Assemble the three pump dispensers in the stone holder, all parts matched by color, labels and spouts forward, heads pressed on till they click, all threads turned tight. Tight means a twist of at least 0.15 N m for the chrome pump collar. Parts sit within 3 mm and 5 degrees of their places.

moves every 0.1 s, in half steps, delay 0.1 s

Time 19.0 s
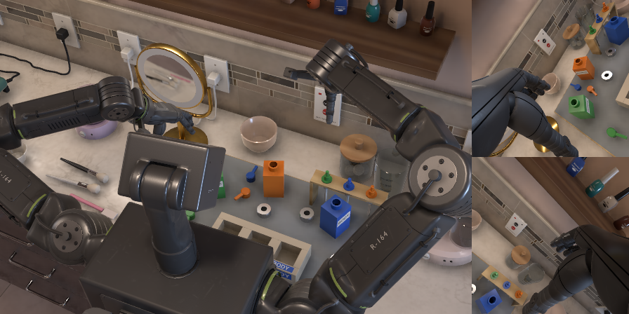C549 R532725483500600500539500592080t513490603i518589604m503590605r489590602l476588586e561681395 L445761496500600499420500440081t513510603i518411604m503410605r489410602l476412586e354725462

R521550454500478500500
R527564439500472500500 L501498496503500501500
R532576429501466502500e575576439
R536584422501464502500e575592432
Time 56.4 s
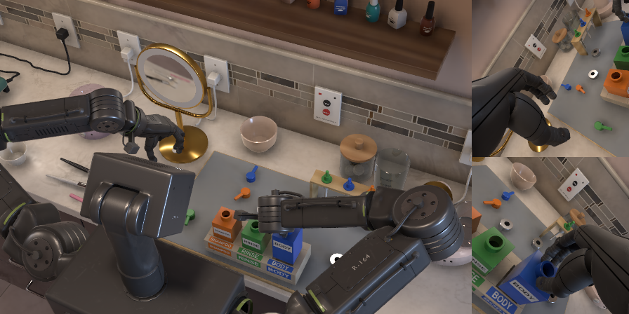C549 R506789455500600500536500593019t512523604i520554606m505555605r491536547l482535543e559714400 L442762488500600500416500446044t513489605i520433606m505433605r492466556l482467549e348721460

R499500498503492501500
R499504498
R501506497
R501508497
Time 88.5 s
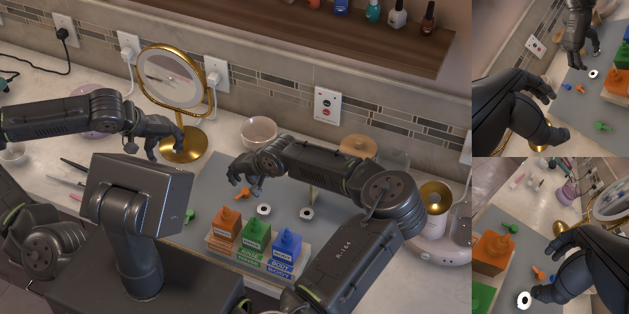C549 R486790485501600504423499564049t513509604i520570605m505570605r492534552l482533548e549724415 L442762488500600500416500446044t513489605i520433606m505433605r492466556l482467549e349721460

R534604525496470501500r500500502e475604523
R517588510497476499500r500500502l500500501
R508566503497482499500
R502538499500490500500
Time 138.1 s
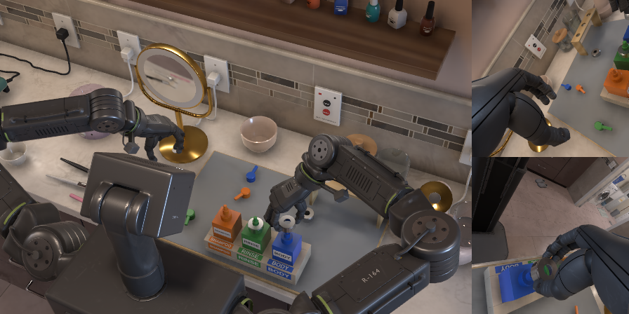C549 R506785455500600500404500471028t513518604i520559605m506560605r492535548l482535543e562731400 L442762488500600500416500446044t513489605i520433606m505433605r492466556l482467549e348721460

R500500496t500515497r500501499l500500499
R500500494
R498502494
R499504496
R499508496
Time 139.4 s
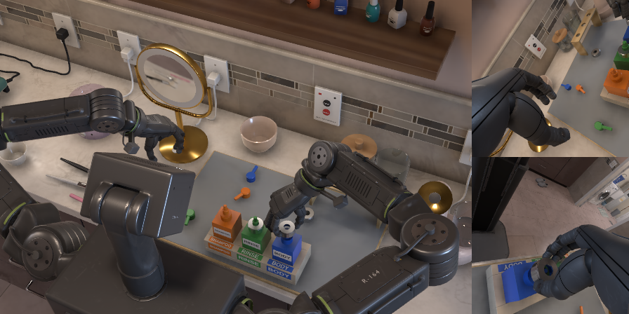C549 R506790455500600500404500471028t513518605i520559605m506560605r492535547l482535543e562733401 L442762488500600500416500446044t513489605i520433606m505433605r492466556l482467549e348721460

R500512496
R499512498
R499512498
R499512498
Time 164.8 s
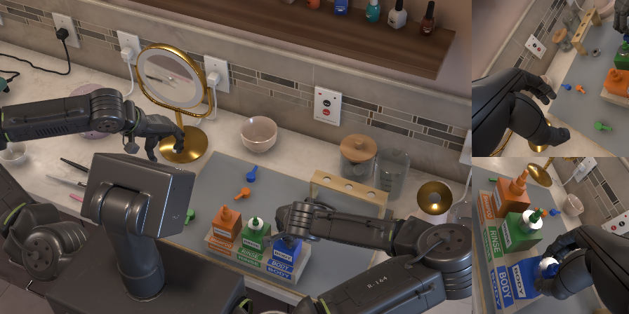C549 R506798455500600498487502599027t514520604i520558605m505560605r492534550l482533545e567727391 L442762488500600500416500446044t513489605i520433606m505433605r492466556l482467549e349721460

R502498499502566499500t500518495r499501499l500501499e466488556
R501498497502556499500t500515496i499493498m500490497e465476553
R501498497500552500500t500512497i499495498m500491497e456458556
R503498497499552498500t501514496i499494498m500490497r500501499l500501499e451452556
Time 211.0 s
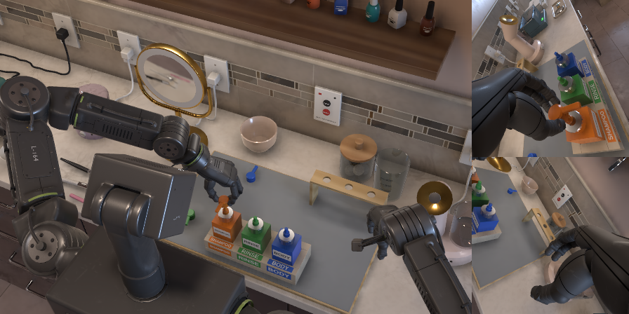C549 R547761425500600501495499600046t512510604i520568605m505569606r492534555l482533550e568734331 L472784472500600500401500512017t513477604i520447605m505448606r492464547l482465542e380715478

L500504500
L497506499
L497508499
L497512499
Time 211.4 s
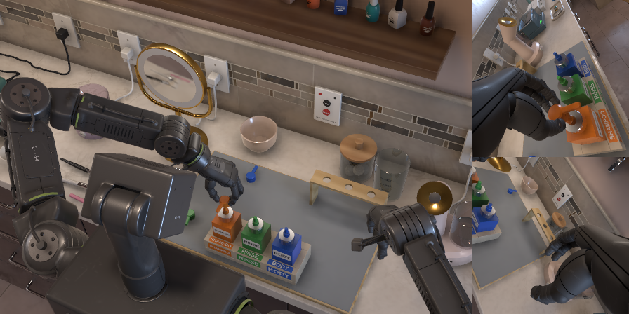C549 R547761425500600500495500600046t512510604i520568605m505569606r492534555l482533550e568734331 L473785472500600499401500515017t513477604i520447605m505448606r492464547l482465542e380716479

L497512499
L497512499
L499512496
L499512496
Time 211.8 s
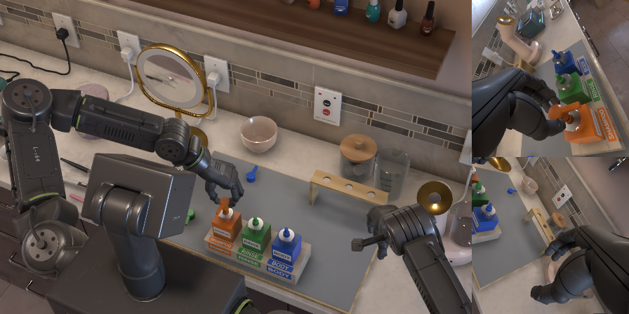C549 R547761425500600501495499600046t512510604i520568605m505569606r492534555l482533550e568734331 L473787472500600499401501515017t513477604i520447605m505448606r492464547l482465542e380717479

L497498499
hold
hold
hold
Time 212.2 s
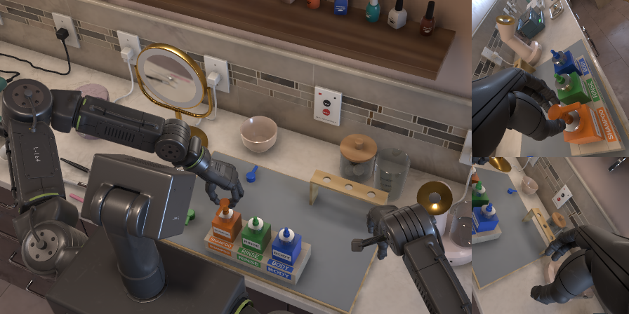C549 R547761425500600501495499600046t512510604i520568605m505569606r492534555l482533550e568734331 L473787472500600499401500515017t513477604i520447605m505448605r492464547l482465542e380717479

hold
hold
Lt502483495i498510497m500507497l500500501
L497502499t503474490i497514495m500512494
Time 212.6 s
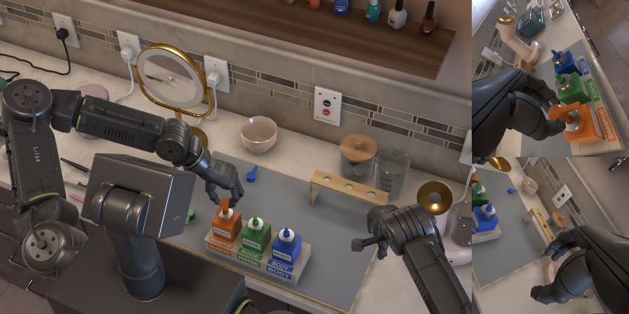C549 R547761425500600501495499600046t512510604i520568605m505569606r492534555l482533550e568734331 L473787472500600499401500515017t513477604i521447605m505448605r492464547l482465542e380717479

L497504499t503471488i497516494m500514493
L497508497t503471488
L497512497
L497514497i497516494m498513494
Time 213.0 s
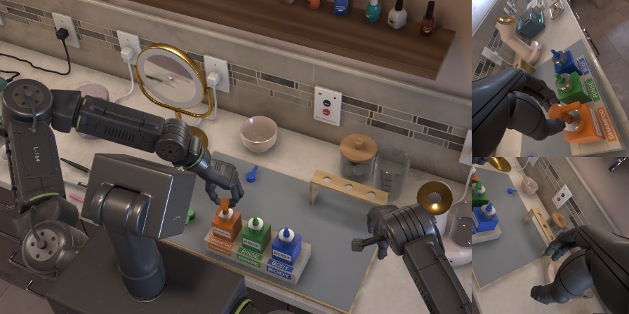C549 R547761425500600501495499600046t512510604i520568605m505569606r492534555l482533550e568734331 L473787472500600499401501515016t513476604i520447605m507448605r492464547l481465543e380717479

L497518499
L497520499
L497522499
Li498515494m499514493r500499499
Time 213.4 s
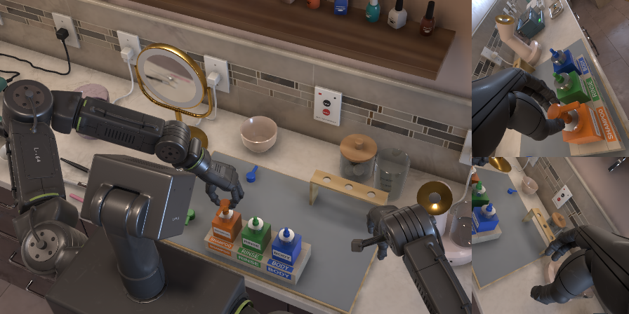C549 R547761425500600501495499600046t512510604i520568605m505569606r492534555l482533550e568734331 L473788472501600500401501515016t513476604i520447605m506448605r492464547l481465543e380718479

hold
hold
hold
L497506499500496500500t502479493i497510497m499510496
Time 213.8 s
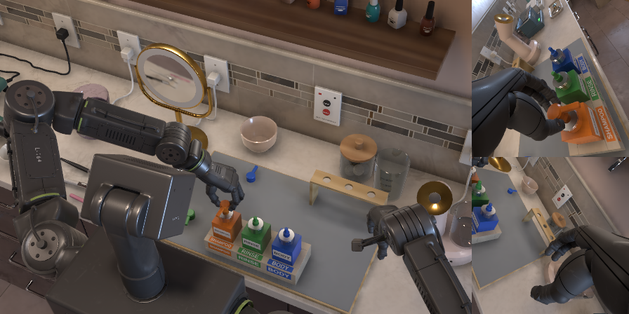C549 R547761425500600501495499600046t512510604i520568605m505569606r492534555l482533550e568734331 L473789472501600499401501515016t512477604i521448605m506449605r492464547l481465543e381718480

L497502499498494501500t501494498i499503499m500503499
L497500499t500501500i500499500m500499500
L496498500t500501500
L496482500t500501500i500498500m500498500
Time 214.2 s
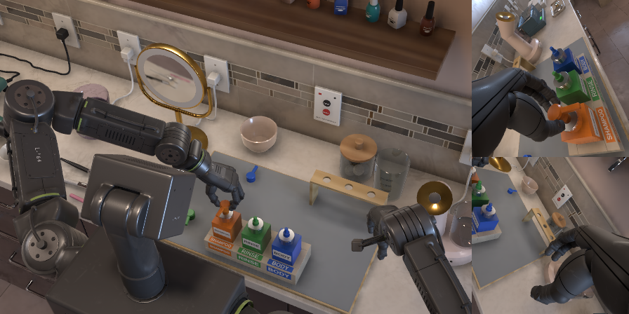C549 R547761425500600501495499600046t512510604i520568605m505569606r492534555l482533550e568734331 L473789472500600499401501513018t512478604i521447605m506448605r492464547l481465543e381718479

L492464501t500502500i500498500m500498500
L474452515502496499500t501505500i500493500m500492500r500500501l500500501
L453456534502494499500t501510500i500488500m500488500r500501504l500501503e444496477
L431480553500492500500t500508500i499490500m500489500r500503504l501502504e429512472
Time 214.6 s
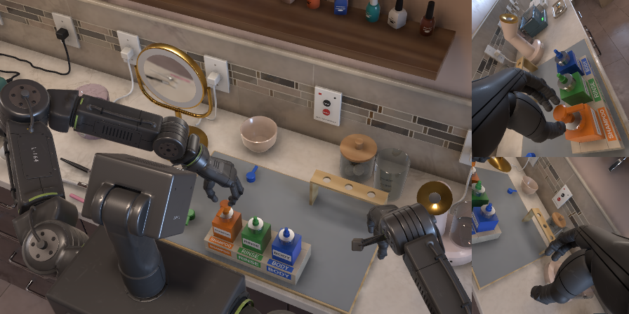C549 R547761425500600500495500600046t512510604i520568605m505569606r492534555l482533550e568734331 L471784473500600499401500512024t512481604i521444605m506444605r492464547l481465543e378717478

L417508563500490500500r500501504
L415540563500490500500t500501500i499498500l500500501
L424566558501490502500r500500502l500500501e447556480
L437588547501490502500m499500500l500500501
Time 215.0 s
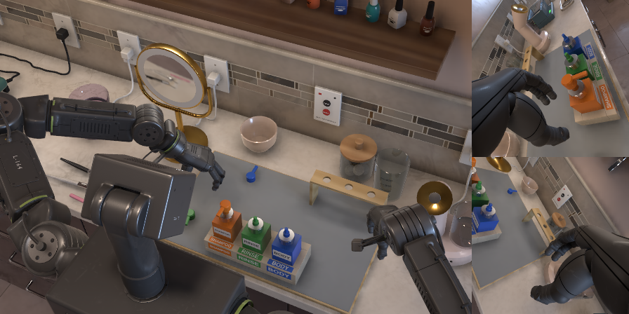C549 R547761425500600501495499600046t512510604i520568605m505569606r492534555l482533550e568734331 L458784483501600499400501506042t512488604i520434605m506434605r492465552l482467547e365721473

L451600534501490502500r500500502
L466600522501490502500r500500502l500500501
L480592514501492502500l500500501e505542507
L490574506503494501500
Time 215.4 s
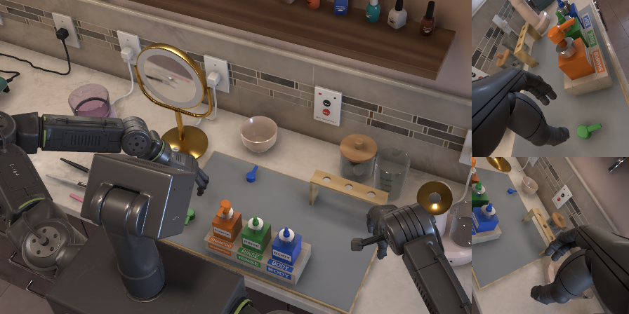C549 R547761425500600501495499600046t512510604i520568605m505569606r492534555l482533550e568734331 L449801491500600499400500500042t512488604i520434605m505434605r492466554l482467548e360730472

L494554502502496499500r500501501l501500501
L497530499l501501501
hold
hold
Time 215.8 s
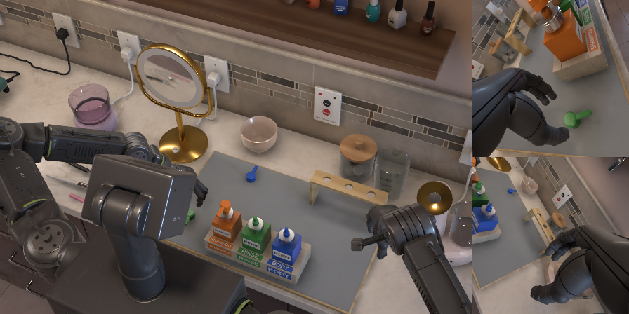C549 R547761425500600500495500600046t512510604i520568605m505569606r492534555l482533550e568734331 L448812492500600499400500497042t513488604i520434605m505434605r492466555l482467549e361735472

hold
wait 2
L500520500t500498500
L502540499t501491499i499504500m500504500r500500499
L502552499501502502500t500498500i500502500m500502500r499500500
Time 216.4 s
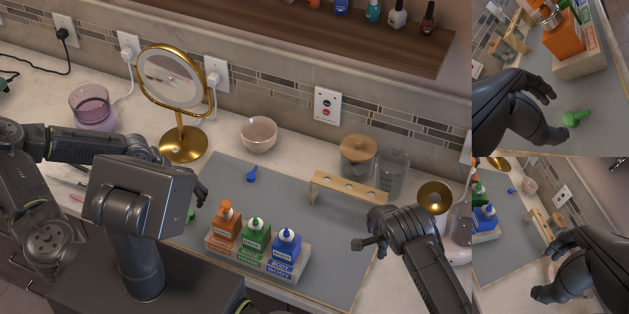C549 R547761425500600500495499600046t512510604i520568605m505569606r492534555l482533550e568734331 L448813492500600500400500497042t513488604i520434605m505434605r492467555l482468550e362736473

L500548500t500493500i500504500m500503500
L499532498t499502500i500501500m500501500r500500501
Lt500502500
Li500499500
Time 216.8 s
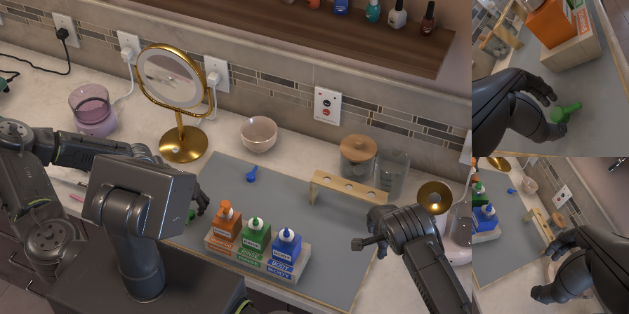C549 R547761425500600500495500600046t512510604i520568605m505569606r492534555l482533550e568734331 L448821492499600500400499498032t513482604i520437605m505437605r491467555l482468550e365739475

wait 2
Lt500497500i500502500m500502500
Lt500495500i500505500m500504500
Lm500504500
Lt500496500i500504500m500504500
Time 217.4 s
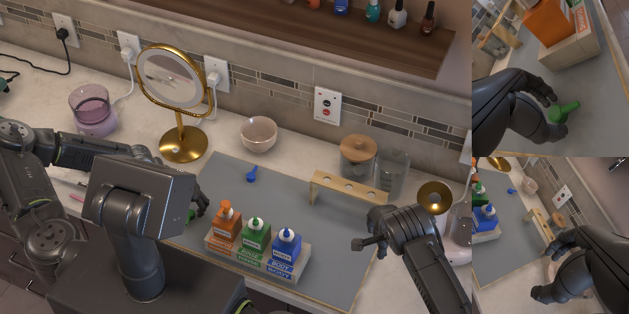C549 R547761425500600500495500600046t512510604i520568605m505569606r492534555l482533550e568734331 L448822492499600500400499498032t513483604i520439605m505439605r492467556l482468550e365739475

Lt500497500i500504500m500504500
Lt500497500i500504500m500504500
Lt500497500i500504500m500504500
Lt500496500i500504500m500504500
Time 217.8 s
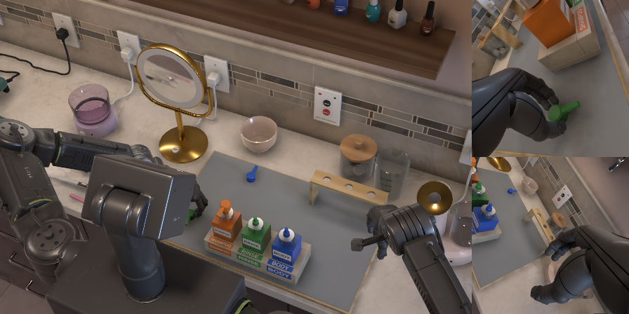C549 R547761425500600500495500600046t512510604i520568605m505569606r492534555l482533550e568734331 L448822492499600500400499498023t513479604i520444605m505444605r492467556l482468550e365739475

Lt500501500i500505500m500504500
Lt500499500i500501500m501500500
Lt500493498i500502499m500501499r500499499
Lt501487497i499502499m500502499r500500497l500500498
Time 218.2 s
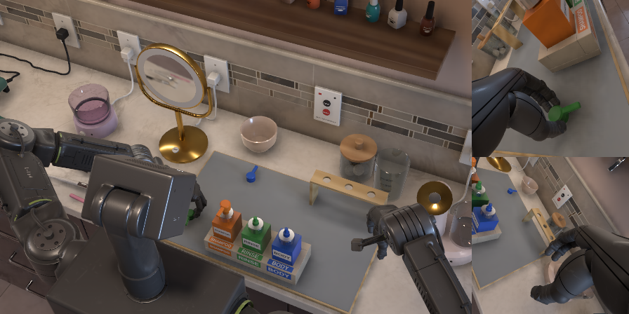C549 R547761425500600500495499600046t512510604i520568605m505569606r492534555l482533550e568734331 L448822492499600500400499498020t513480605i520447606m505447605r492467556l482468550e365739475

L499496498t501487496i499504498m500504498l501500498
L499478498t501488497i499506498m500506498
L499454498502502499500t501490498i499507498r500500498l501500498
L504422494502504499500r500500498
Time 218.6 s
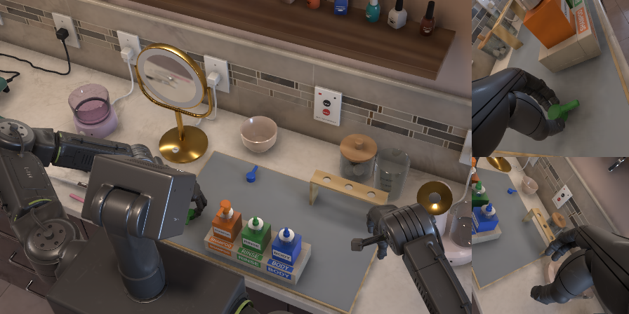C549 R547761425500600500495500600046t512510604i520568605m505569606r492534555l482533550e568734331 L448821492499600500400499498018t513476604i520446605m505446605r492467553l483468548e364739474

L512396491500508500500t501489497r500500498l500500498e483462490
L525382482499510498500e496456495
L538378472499512498500r500500498l500500498
L557386458500512500500
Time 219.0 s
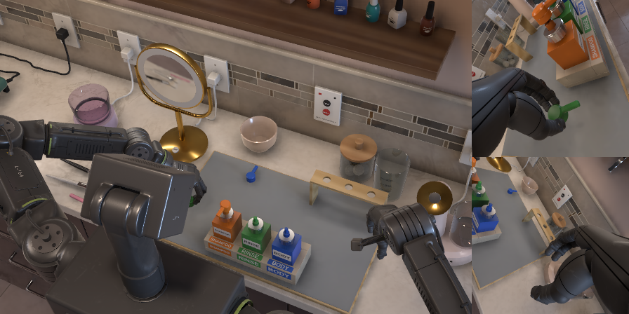C549 R547761425500600501495499600046t512510604i520568605m505569606r492534555l482533550e568734331 L450805491500600500400500502018t513477604i520446605m505447605r492467551l483468546e361733473

L570396449500512500500
L582412440498512501500r500499498l500499499
L592428434500512500500e579450531
L601448428499512498500e592452532
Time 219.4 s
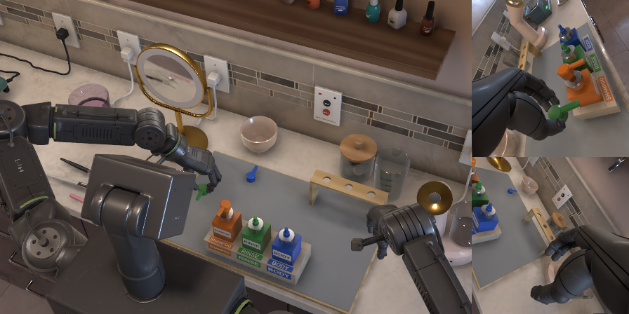C549 R547761425500600500495500600046t512510604i520568605m505569606r492534555l482533550e568734331 L462786483500600501400500509018t513477604i520446605m505447605r492467549l482467544e367725475

L604466425499512498500e604458530
L600488426499510498500e609472526
L590506434499510498500r499499499l500499499e607486520
L564524451499508498500e583502515
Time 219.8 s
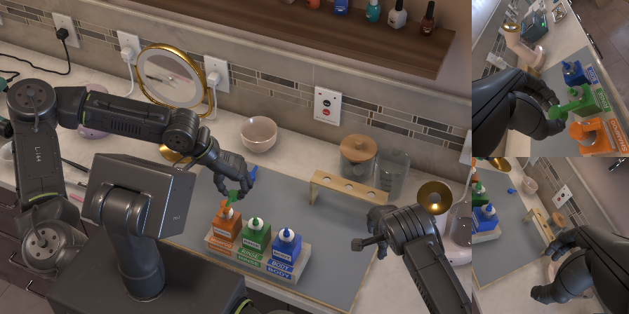C549 R547761425500600500495500600046t512510604i520568605m505569606r492534555l482533550e568734331 L480779470500600501401500516018t513477604i520446605m505447605r492466548l482467544e385717481

L538534470e553510509
L514528486499502498500
L502514495
hold
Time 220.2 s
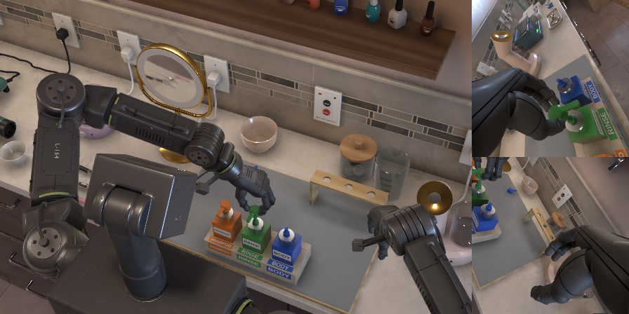C549 R548761425500600500495500600046t512510604i520568605m505569606r492534555l482533550e568734331 L489784464500600500402500520018t513477604i520446605m505447605r491465547l482466543e396717483

hold
hold
L497500499500502500500
L497500499498506501500
L497502499
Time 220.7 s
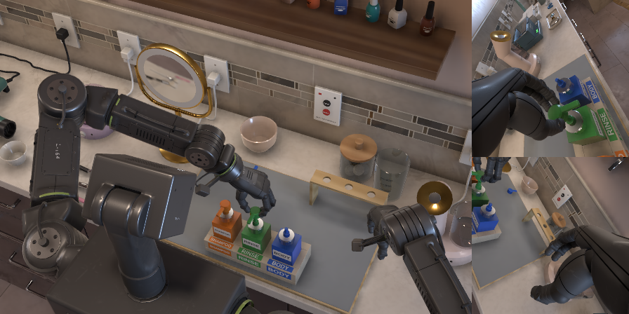C549 R547761425500600501495499600046t512510604i520568605m505569606r492534555l482533550e568734331 L489784463500600500402500520018t513477604i520446605m505447605r491465547l482466543e397718483

L497504499
L496506500
L496508500
L497510499
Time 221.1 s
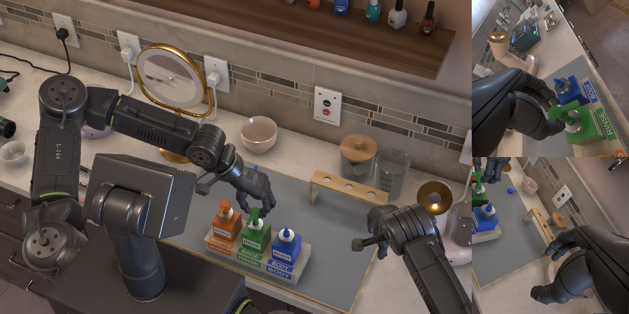C549 R547761425500600501495499600046t512510604i520568605m505569606r492534555l482533550e568734331 L489785463500600499403500523018t513477604i520446605m505447605r491465547l482466543e397719483

L497510499
L497512499
L497512499
hold
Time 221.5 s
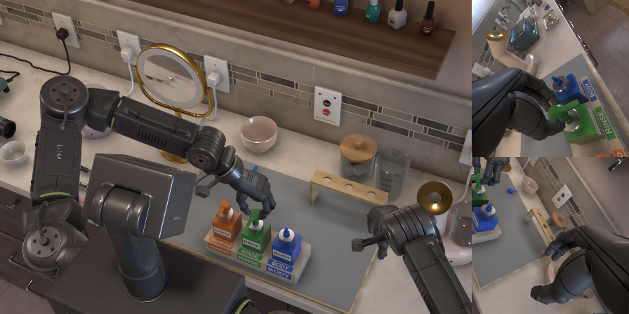C549 R547761425500600501495499600046t512510604i520568605m505569606r492534555l482533550e568734331 L489787464500600499403500523018t513476604i520446605m505447605r491465547l482466543e397720483

L497498499
hold
hold
hold
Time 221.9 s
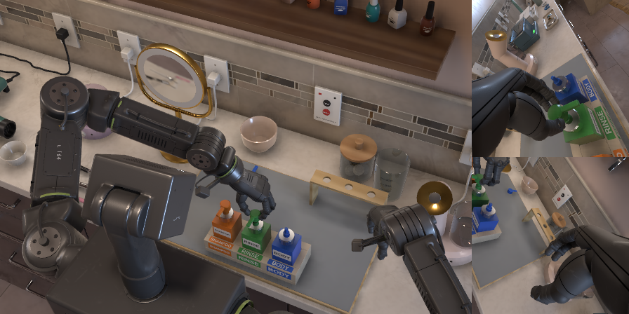C549 R547761425500600501495499600046t512510604i520568605m505569606r492534555l482533550e568734331 L489787464500600499403500523018t513477604i520446605m505447605r491465547l482466543e397720483

hold
hold
Lt502483495i499508498m499508497r500499500
L497502499t503474490i498513496m499512495
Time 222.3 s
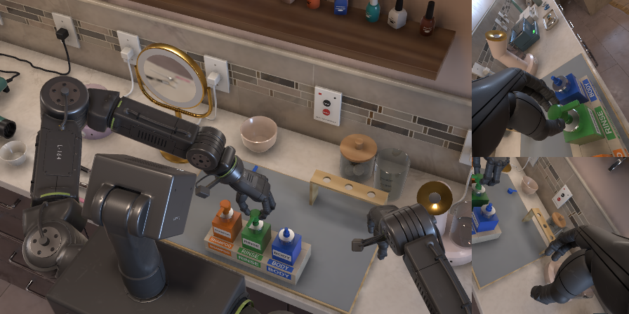C549 R547761425500600501495499600046t512510604i520568605m505569606r492534555l482533550e568734331 L489787464500600499403500523018t513477604i520446605m505447605r491465547l482466543e397720483

L497504499t504472489i498514495m499513494
L497508499i498515495m500513494l500499500
L497512499
L497516499t503473488
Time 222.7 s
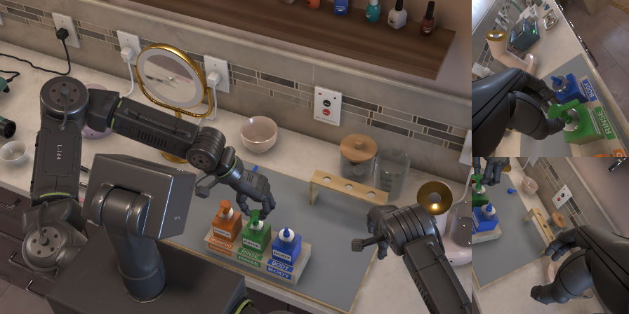C549 R547761425500600501495499600046t512510604i520568605m505569606r492534555l482533550e568734331 L489787464500600499403500523016t514475604i520447605m504448604r491464547l482465543e397720483

L497518499501500502500
L497520499
L497522499
hold
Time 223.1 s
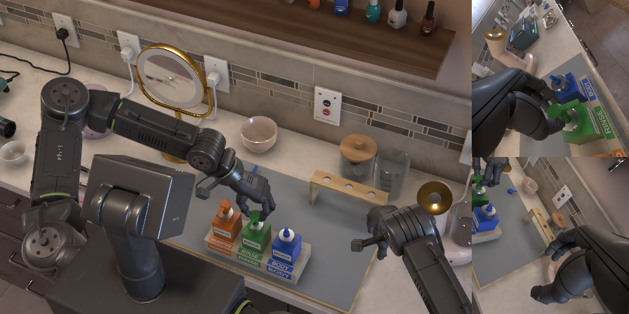C549 R547761425500600501495499600046t512510604i520568605m505569606r492534555l482533550e568734331 L489788463500600500403500522015t514475604i521447605m504448604r491464547l482465543e398721483

hold
hold
L496506500t501483494i498509497m500507497
L496496500t500497500i500502500m500501500
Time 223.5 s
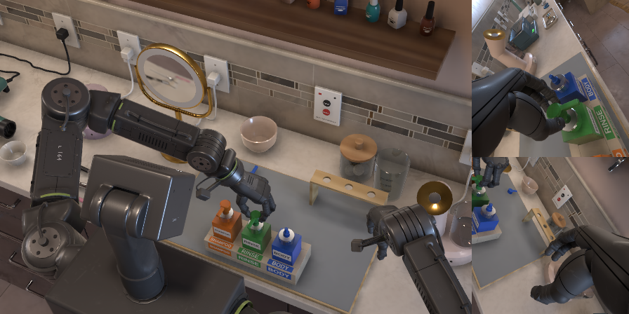C549 R547761425500600501495499600046t512510604i520568605m505569606r492534555l482533550e568734331 L489788463500600500403500522015t514475604i521447605m504448604r491464547l482465543e398721483

L497494499t500501500i500499500m500499500
Lt500501500i500499500m500499500
L497496499t500501500i500498500m500498500
L496494500t500502500i500498500m500498500
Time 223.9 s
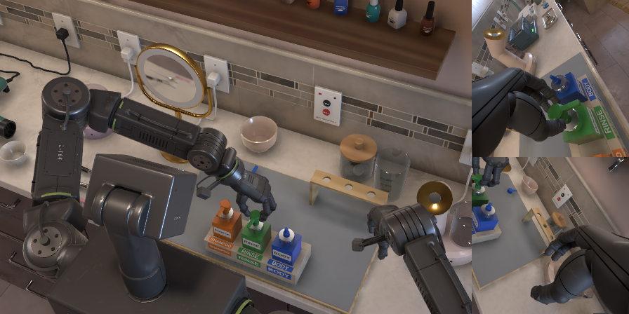C549 R548761425500600500495500600046t512510604i520568605m505569606r492534555l482533550e568734331 L489788464499600499403499522019t514478604i521445606m504446604r491464547l482465543e398721483

L497486499t500507500i499492499m500492500r500500501l500501502
L497476499r500503503
L497474499t499504501i499495500m501494501r500502505l501502504
L497476497r500501503l500500503
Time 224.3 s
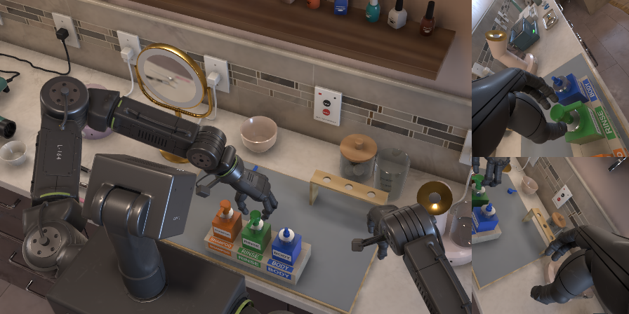C549 R547761425500600501495499600046t512510604i520568605m505569606r492534555l482533550e568734331 L489786464499600500403499523031t513483604i521439605m504440604r491465549l481465544e397720483

L497484499r500500502l501501504
Lr500500502l500501503
hold
Lr500500502
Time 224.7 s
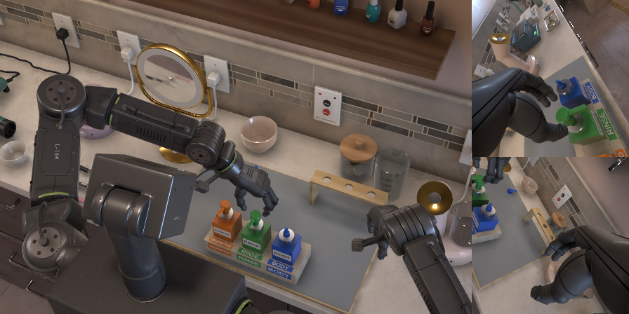C549 R547761425500600501495499600046t512510604i520568605m505569606r492534555l482533550e568734331 L489782463499600500403499523034t513484605i520437605m505437605r492467553l482467549e396719483

Lr500500502
Lt500495500i500503500m500503500
Lt500493500i500505500m500505500
Li500505500m500505500
Lt500494500i500505500m500505500
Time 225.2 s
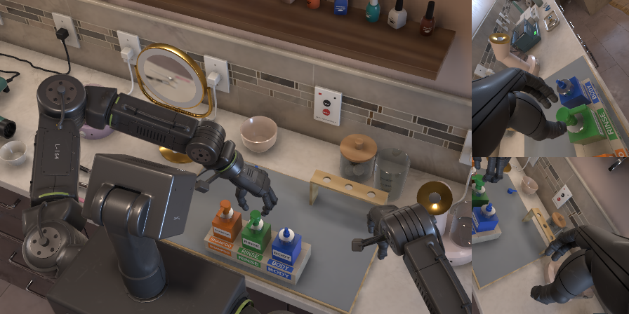C549 R547761425500600501495499600046t512510604i520568605m505569606r492534555l482533550e568734331 L489782464499600500403499522026t513479605i520441605m505441605r492467555l482467550e396719483

Lt500495500i500505500m500505500
Lt500494500i500506500m500505500
Lt500494500i500506500m500505500
Lt500495500i500506500m500505500
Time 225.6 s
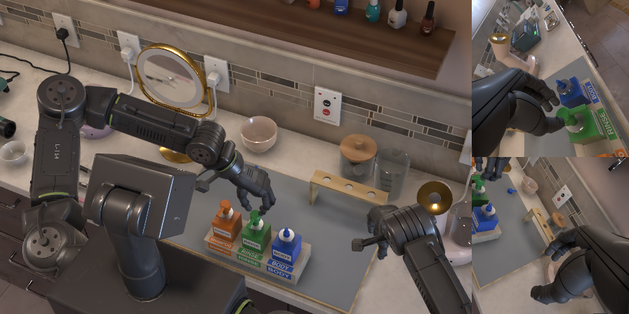C549 R547761425500600501495499600046t512510604i520568605m505569606r492534555l482533550e568734331 L489782464499600500403499522013t513473605i520447606m505447605r492467555l482467550e396719483

Lt500498499i500503500
Lt501487496i499506498m500506498r500500499
L497500497t500499500i500502500m500502500r500500501
L497506497500500494500i500501500m500501500
